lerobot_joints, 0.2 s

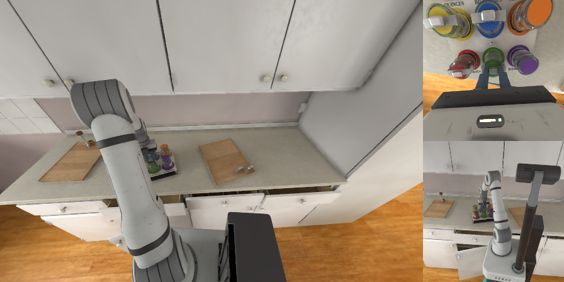R joints 62 30 106 0 44 5, 306 -456 136, -1 0 -100, -92 -39 0, 21. Torso joints 587. Base. Head -87 41. Camera -72 65 742, 4 -75 -66, -100 -5 0
{"j1.pos": 61.6, "j2.pos": 30.2, "j3.pos": 105.7, "j4.pos": -0.3, "j5.pos": 44.4, "j6.pos": 5.5, "grip.pos": 19, "t1.pos": 587.3, "forward.pos": 0.0, "left.pos": 0.0, "turn_left.pos": 0.0, "pan.pos": -86.9, "tilt.pos": 40.9}

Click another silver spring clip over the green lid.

{"j1.pos": 61.6, "j2.pos": 30.2, "j3.pos": 105.6, "j4.pos": -0.3, "j5.pos": 44.4, "j6.pos": 5.5, "grip.pos": 33, "t1.pos": 587.4, "forward.pos": 0.0, "left.pos": 0.0, "turn_left.pos": 0.0, "pan.pos": -86.9, "tilt.pos": 40.9}
